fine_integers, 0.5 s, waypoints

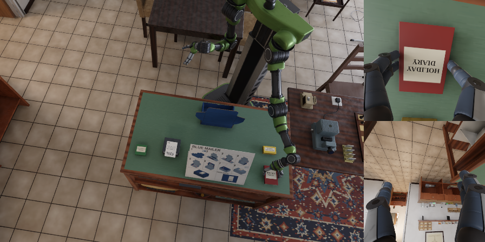R 385 -327 168, 50 -32 -80, 45 89 -7, 126, tips 0 -75 146, 12 74 147, -12 74 147. L 395 799 19, 17 21 -96, 77 -64 -1, 89, tips 0 53 145, 12 -54 147, -12 -54 146. Base. Camera 1240 733 1797, -28 -32 -90, -82 56 5
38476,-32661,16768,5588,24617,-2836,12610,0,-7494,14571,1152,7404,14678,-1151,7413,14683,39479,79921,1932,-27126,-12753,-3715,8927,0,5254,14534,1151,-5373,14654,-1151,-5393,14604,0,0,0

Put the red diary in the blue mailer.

38478,-32663,16769,5585,24604,-2734,12610,0,-7513,14598,1152,7394,14685,-1151,7404,14691,37870,76109,7479,-27012,-12804,-3910,7470,0,3312,14491,1152,-3476,14654,-1152,-3606,14609,-2,-5,-4
